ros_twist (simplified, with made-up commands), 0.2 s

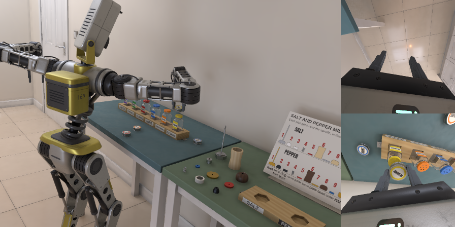R 408 -322 162, 25 5 -97, -12 99 2, 45. L 215 593 163, 0 0 -100, -74 67 0, 63. Base. Camera -984 -1035 644, 83 45 -32, 50 -86 10

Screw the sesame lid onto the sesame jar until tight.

right_twist: {linear: {x: -0.028, y: -0.029, z: -0.034}, angular: {x: -0.05, y: -0.04, z: 0.17}}
right_gripper: {position: 0.034}
left_twist: {linear: {x: 0.000, y: 0.000, z: 0.000}, angular: {x: 0.00, y: 0.00, z: 0.00}}
left_gripper: {position: 0.063}
cmd_vel: {linear: {x: 0.000, y: 0.000}, angular: {z: 0.00}}
